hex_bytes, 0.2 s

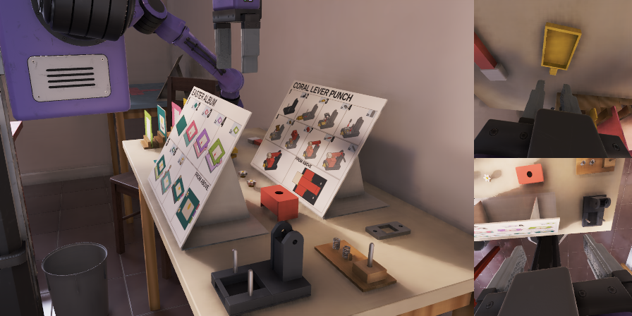R -2 56 756, 0 100 0, 45 0 -89, 94. L -42 343 1422, -10 91 39, -97 -1 -24, 28. Base. Camera 1190, 0 30 95, 100 1 0

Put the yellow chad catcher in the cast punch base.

8008008008008008000008007FF80B800800800B46800800800
